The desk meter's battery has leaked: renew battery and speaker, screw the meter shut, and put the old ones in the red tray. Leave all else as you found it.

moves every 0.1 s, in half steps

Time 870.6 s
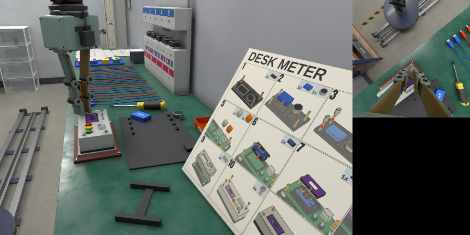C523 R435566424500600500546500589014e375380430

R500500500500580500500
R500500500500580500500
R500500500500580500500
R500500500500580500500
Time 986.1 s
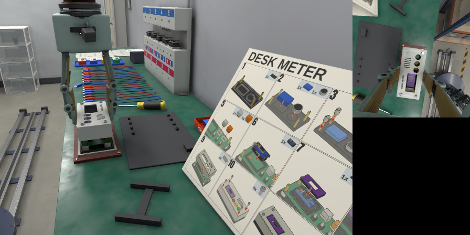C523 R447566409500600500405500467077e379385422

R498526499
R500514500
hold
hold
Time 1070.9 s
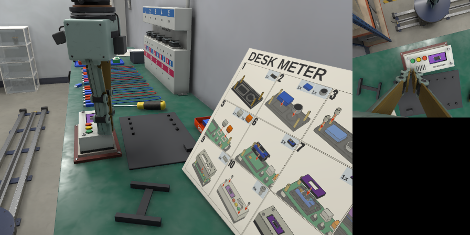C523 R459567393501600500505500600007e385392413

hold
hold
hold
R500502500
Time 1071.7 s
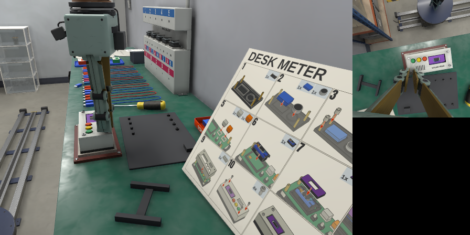C523 R459564394501600500494500600014e384390413

R498492508499440502500
R496494512499430502500
R494496515500424500500
R494496515502424501500
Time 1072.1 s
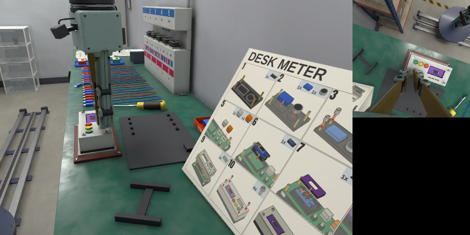C523 R458563396500600500443500582014e383389415

R494498515502424501503
R496500516500424500500
R494498517500422500500
R494498517500422500500
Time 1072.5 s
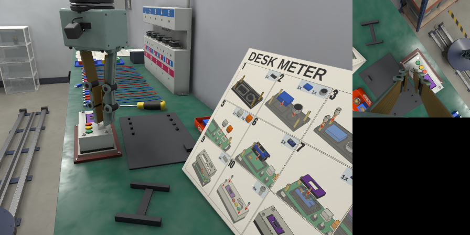C523 R457562400500600500407500537017e382388417

R494500515500424500500
R494500515500424500500
R494500515502424501500
R494498517502424501500
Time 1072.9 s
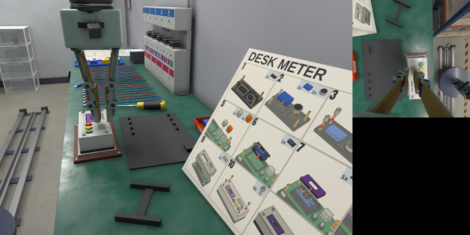C523 R456562403500600500402500479017e382387419

R495498518500424500500
R495500518500424500500
R494500515499424502500
R493500514499422502500
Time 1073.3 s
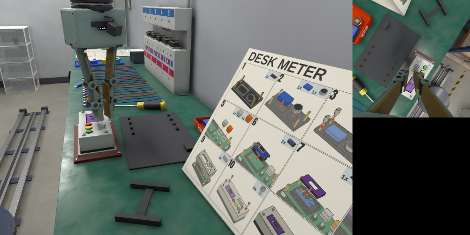C523 R454562407500600500431500428017e381386421

R494500517500424500500
R494500515500424500500
R494500515502424501500
R494500517502424501500
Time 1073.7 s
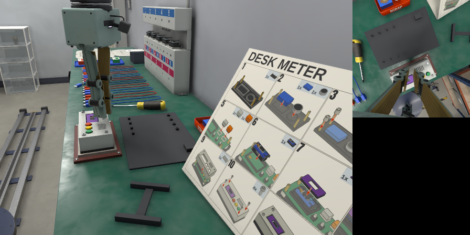C523 R453562410500600500482500402017e380385423

R494502517500422500500
R495500518500422500500
R496500516500424500500
R494500515500424500500
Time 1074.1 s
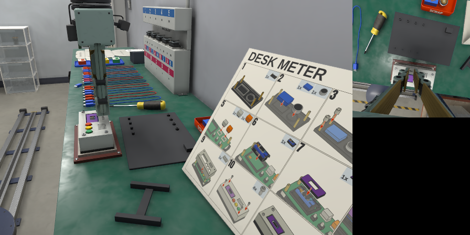C523 R452562414500600500541500409017e380385425

R494500515500424500500
R494500515500424500500
R494500515502424501500
R494500517502424501500
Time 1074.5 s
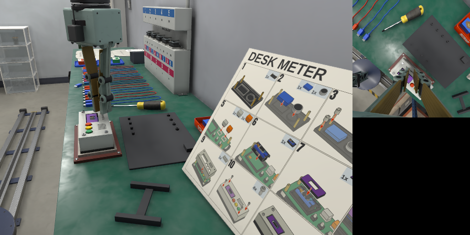C523 R451562417500600500585500447017e380384427

R494500517500424500500
R494500517500424500500
R494500515500422500500
R497500514500424500500
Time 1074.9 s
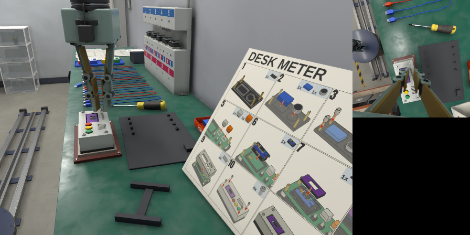C523 R449562421500600500600500504017e379383429

R496500516500424500500
R494500517500424500500
R494500517500424500500
R494502515500424500500
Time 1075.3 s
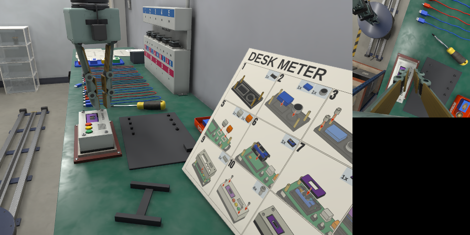C523 R448562424501600500585500552017e378382432

R494504515502424501500
R493504514502424501500
R495504511500432500500
R498506508500442500500
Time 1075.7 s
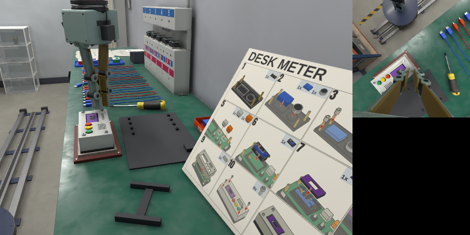C523 R447563427500600500539500592017e378382433

R500508504500464500500
R502512501
R500510500
R500508500500500500490
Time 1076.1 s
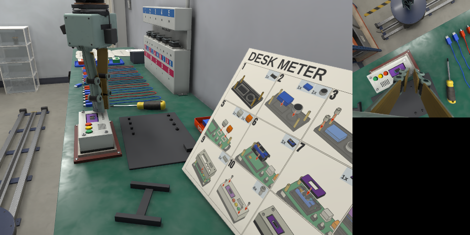C523 R447566428500600500529500596017e380384433

R500504500500500500500
hold
hold
hold
hold
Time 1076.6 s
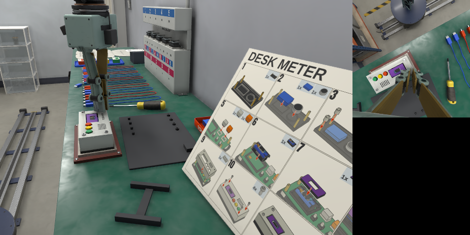C523 R447566428500600500529500596007e380384433

R500500500500534500500
R500502500500570500500
R500502500500582500500
R500502500500580500500
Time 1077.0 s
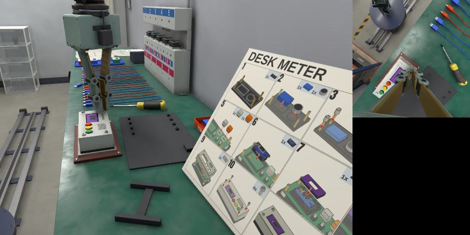C523 R447566428500600500571500571007e380384433

R500502500500580500500
R500502500500580500500
R500502500500580500500
R498502499500580500500
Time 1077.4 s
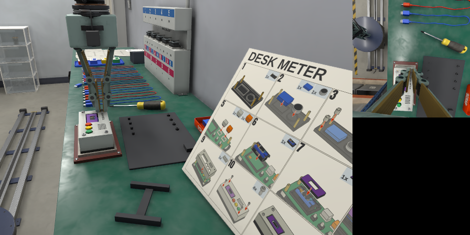C523 R447566428500600500599500516007e380384433

R498502499500580500500
R498502499500580500500
R500502500500580500500
R500502500500580500500
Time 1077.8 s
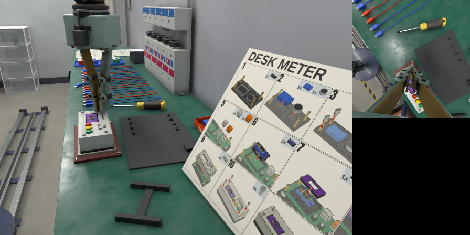C523 R447566428500600500590500456007e380384433

R500502500500580500500
R500502500500580500500
R500502500500580500500
R500502500500582500500
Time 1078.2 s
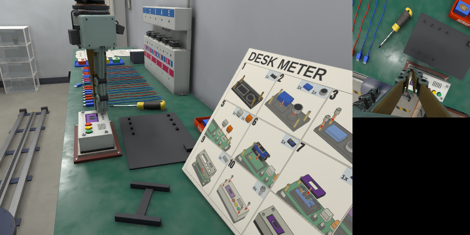C523 R447566428500600500548500412007e381384433

R500502500500580500500
R500502500500580500500
R500502500500580500500
R500502500500580500500
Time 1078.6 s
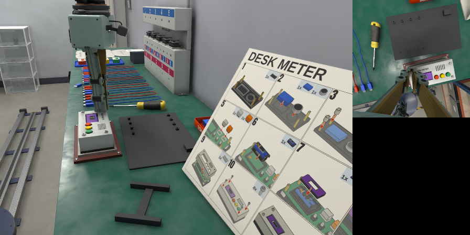C523 R447566428500600500488500401007e381384433

R500502500501580498500
R499502502501580498500
R499502502500580500500
R499502502502580501500
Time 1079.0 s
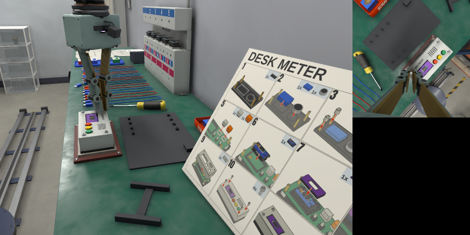C523 R447566428500600500432500426007e380384433

R500502500502580501500
R500502500500580500500
R500502500500580500500
R500502500500580500500
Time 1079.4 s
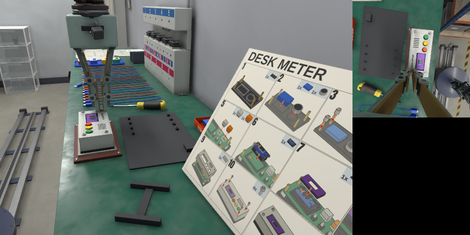C523 R447566428500600500404500472008e380384433

R500502500500580500500
R500502500500580500500
R500502500500582500500
R500502500502580501500
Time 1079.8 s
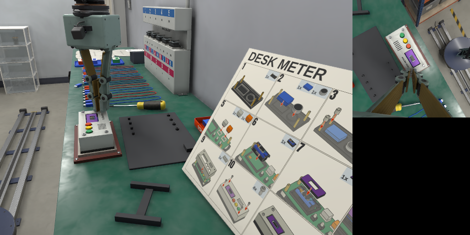C523 R447566428500600500409500540008e380384433

R500502500500580500500
R500502500500580500500
R502502501500580500500
R500502500500580500500
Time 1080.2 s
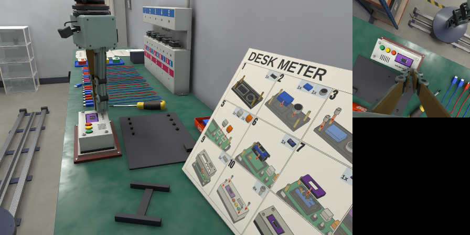C523 R447566428500600500449500586008e381384433

R502502501500580500500
R500502500501570498500
R500502500501540498500
hold
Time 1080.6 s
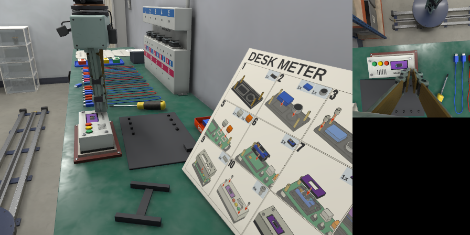C523 R447566428501600501488500599008e380384433

hold
R500500500500500500500
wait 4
R500500500500500500507
hold
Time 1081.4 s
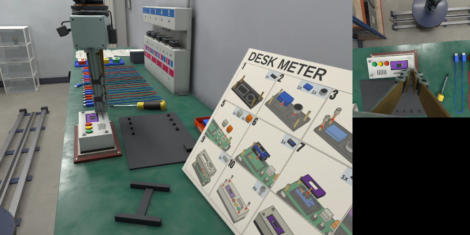C523 R447566428501600500488500599013e380384433

hold
hold
R500500500500480500500
R500500500499446502500
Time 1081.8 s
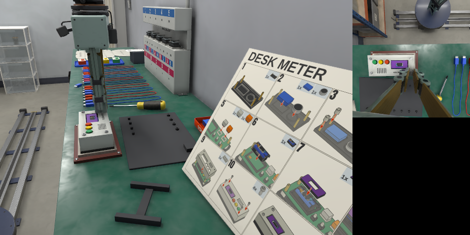C523 R447566428500600500476500597015e380384433

R500500500499426502500
R502500501500420500500
R500500500501418498500
R500500500500420500500
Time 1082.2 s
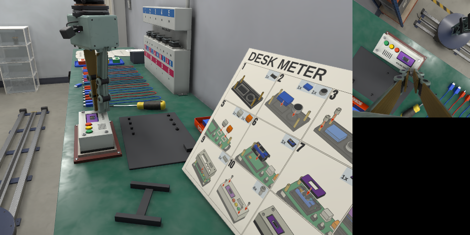C523 R447566428500600500424500565015e380384433

R500500500500420500500
R502500501500420500500
R501500498500420500500
R500500500500420500500
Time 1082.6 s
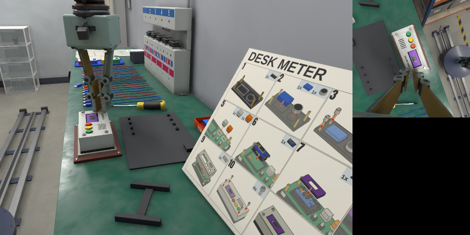C523 R447566428500600500400500510015e381384433

R500500500500420500500
R500500500500420500500
R500500500500420500500
R500500500500420500500
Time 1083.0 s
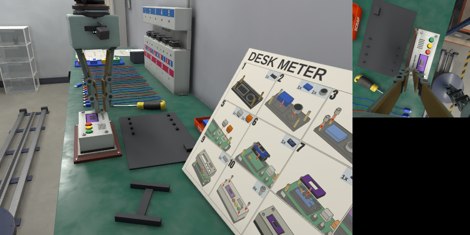C523 R447566428500600500413500450015e381384433

R500500500500420500500
R500500500500420500500
R500500500500420500500
R500500500500420500500
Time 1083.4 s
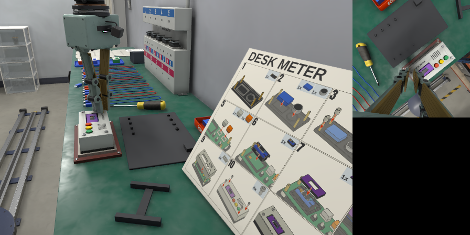C523 R447566428500600500459500409015e381384433

R500502500500420500500
R500500500500420500500
R500500500500420500500
R500500500500420500500
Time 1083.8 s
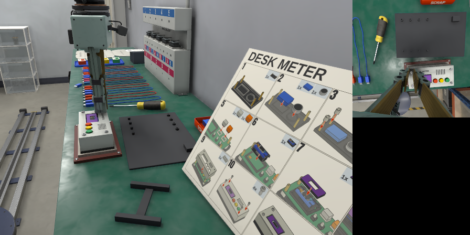C523 R447566428500600500519500402015e381384433

R500500500500420500500
R500500500500420500500
R500500500500420500500
R500500500500420500500
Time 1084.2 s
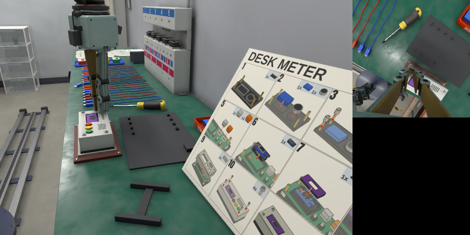C523 R447566428500600500573500431015e381384433

R500500500500420500500
R500500500500420500500
R500500500500420500500
R500500500500420500500
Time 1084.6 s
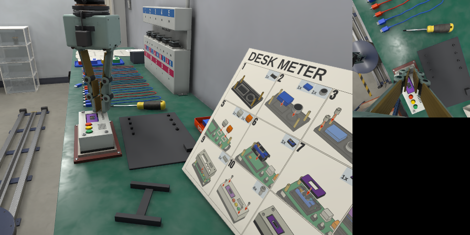C523 R447566428500600500599500486015e381384433

R500500500500420500500
R500500500500420500500
R500500500500420500500
R500500500500420500500
